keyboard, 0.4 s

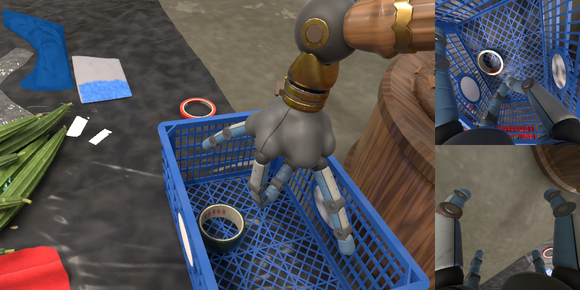R 431 364 921, 0 100 0, -94 0 -34, 195, tips 0 -110 179, 109 0 179, 0 109 179, -109 0 179. L 124 459 398, -10 99 -10, 70 14 70, 0, tips 0 9 179, 143 0 160, 1 -9 180, -143 0 160. Camera 595, 6 66 75, 100 -9 0

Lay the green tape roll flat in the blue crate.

L> d4 f44 w7 q2 thumb 0 -10 -6 index -10 0 8 middle 0 14 -10 ring 10 0 8
